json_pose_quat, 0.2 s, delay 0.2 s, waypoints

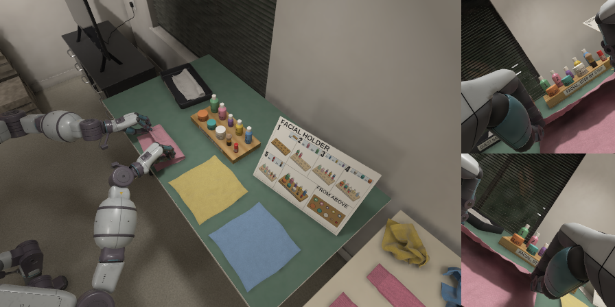R 916 -94 56, 64 11 -76, 75 13 64, 0, tips 20 46 154, 26 60 154, 6 62 154. L 919 106 57, 64 -11 -76, -75 13 -65, 0, tips 17 -45 151, 26 -60 154, 6 -58 153. Base. Camera 683 -863 1054, 37 48 -80, 79 -61 -1
{"right": {"position": [0.916, -0.094, 0.056], "rotation": [0.222, 0.606, 0.717, 0.262], "gripper": 0.000, "thumb": [0.020, 0.046, 0.154], "index": [0.026, 0.060, 0.154], "middle": [0.006, 0.062, 0.154]}, "left": {"position": [0.919, 0.106, 0.057], "rotation": [0.223, -0.604, 0.719, -0.261], "gripper": 0.000, "thumb": [0.017, -0.045, 0.151], "index": [0.026, -0.060, 0.154], "middle": [0.006, -0.058, 0.153]}, "base": [0.000, 0.000, 0.000]}

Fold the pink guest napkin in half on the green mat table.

{"right": {"position": [0.901, -0.089, 0.051], "rotation": [0.227, 0.608, 0.713, 0.265], "thumb": [0.024, 0.074, 0.144], "index": [0.028, 0.044, 0.148], "middle": [0.007, 0.056, 0.152]}, "left": {"position": [0.914, 0.110, 0.051], "rotation": [0.223, -0.600, 0.720, -0.266], "thumb": [0.024, -0.062, 0.146], "index": [0.029, -0.045, 0.148], "middle": [0.007, -0.053, 0.151]}}
